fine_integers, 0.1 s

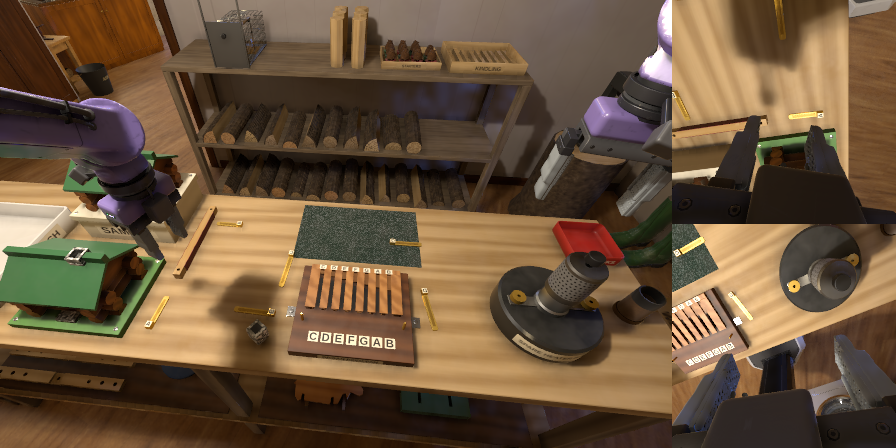R 481 -300 1209, 0 0 -100, -22 -97 0, 94. L 454 341 1071, 0 1 -100, -94 35 0, 45. Base. Camera 130 8 1489, 68 7 -73, 10 -100 0
48080,-30007,120866,-31202,3515,34,9400,45350,34113,107057,-17877,25737,53,4547,0,0,0

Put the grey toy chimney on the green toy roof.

48092,-30007,120871,-31193,3515,31,9400,45243,28127,104539,-16863,26562,-16,4547,0,0,3
